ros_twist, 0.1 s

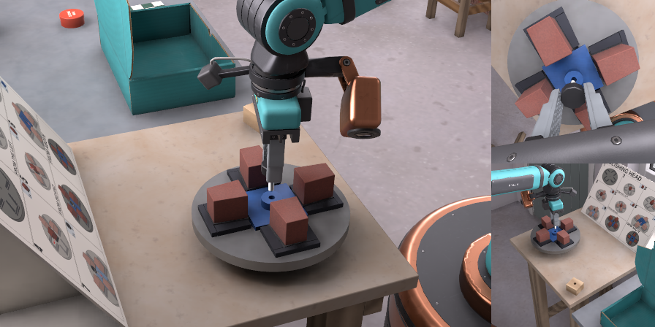R 632 -112 122, 1 -1 -100, -50 -87 1, 28. Camera 1159 538 725, -48 -65 -58, -81 59 1

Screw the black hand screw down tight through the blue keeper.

twist: {linear: {x: -0.005, y: -0.002, z: -0.033}, angular: {x: 0.00, y: 0.00, z: 0.00}}
gripper: {position: 0.018}
